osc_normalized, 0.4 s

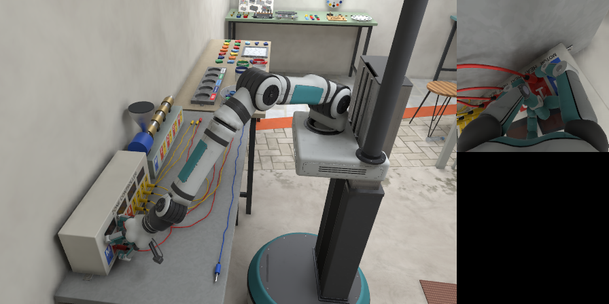R 694 437 49, 70 -2 -71, 71 -1 70, 38, tips 0 28 100, 22 -11 144, 16 22 107, -17 21 107, -19 -12 143. Base. Camera 289 1096 872, 9 -82 -56, -99 -11 0

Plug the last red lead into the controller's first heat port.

[-0.123, 0.010, -0.016, 0.000, 0.000, 0.000, 0.51, 0.000, 0.000, 0.000, -0.005, 0.011, 0.006, 0.000, 0.000, 0.000, 0.000, 0.000, 0.000, -0.016, 0.019, 0.005, 0.000, 0.000, 0.000]
